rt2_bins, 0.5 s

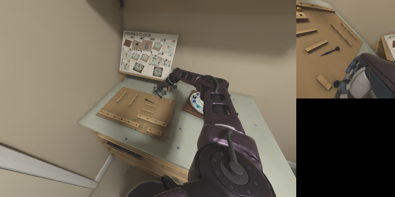R 532 -438 41, -2 -1 -100, 76 65 -2, 13, tips 14 21 90, 14 58 91, 5 36 63, -8 34 55, -18 33 50. Base. Head -34 44. Camera 119 -50 532, 60 -40 -69, -56 -83 0

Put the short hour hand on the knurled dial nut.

0 129 127 127 130 126 154 215 128 128 128 128 128 128 128 128 128 128 128 128 128 128 128 128 128 128 128 128
